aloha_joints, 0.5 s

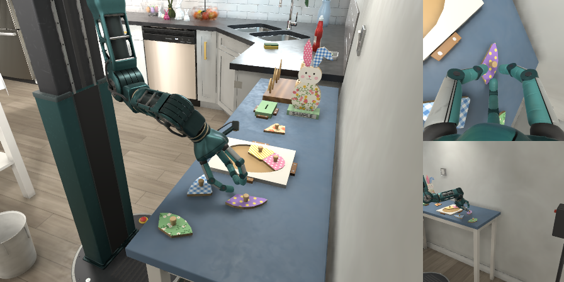R joints 25 6 93 38 -91 33, 522 -95 57, 68 -9 -73, 25 -91 34, 25, tips 0 -21 153, 18 10 153, -18 10 153. Torso joints 804. Base. Camera 723 -670 536, -37 78 -51, 90 43 1
[0.430, 0.100, 1.632, 0.667, -1.583, 0.575, 0.17, 0.000, -0.021, 0.153, 0.018, 0.010, 0.153, -0.018, 0.010, 0.153, 0.804, 0.000, 0.000, 0.000]

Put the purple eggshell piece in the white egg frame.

[0.466, 0.141, 1.573, 0.681, -1.662, 0.462, 0.17, 0.000, -0.021, 0.153, 0.018, 0.010, 0.153, -0.018, 0.010, 0.153, 0.804, 0.000, 0.000, 0.000]
